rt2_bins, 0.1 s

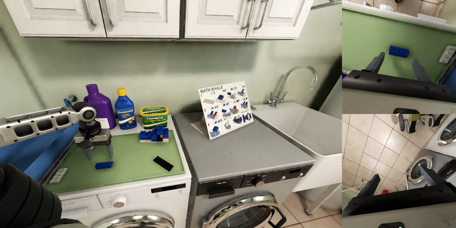R 279 -292 1087, 0 0 -100, 0 100 0, 110. L 246 518 924, 0 0 -100, -68 73 0, 75. Base. Head 36 29. Camera 114 54 1332, 71 52 -48, 59 -81 0

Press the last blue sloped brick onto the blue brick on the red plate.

0 128 128 128 128 128 128 0 128 128 126 128 128 128 80 128 128 128 128 128
